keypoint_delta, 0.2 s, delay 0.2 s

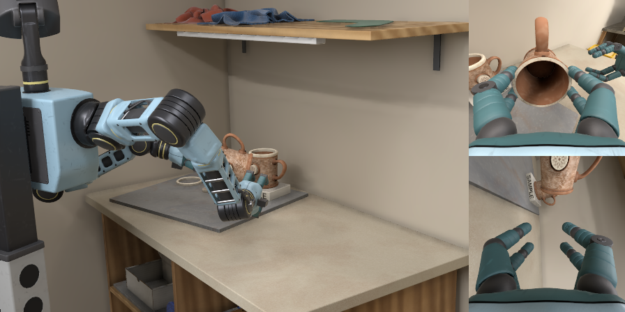R 38 508 1680, 26 14 96, 23 -97 8, 45, tips 18 -30 131, 19 30 131, -19 30 131, -19 -30 131. L -74 460 1848, 96 23 -15, -15 0 -99, 71, tips 19 37 131, 19 -50 131, -19 -53 130, -19 40 132. Base. Camera 1463, -1 24 97, 100 4 0

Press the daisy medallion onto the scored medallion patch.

R500500500498504500500495500t500499500i500500500m500500500r500500500 L499500500503498515498498486t499468492i502558482m502560483r502444477 B495498353
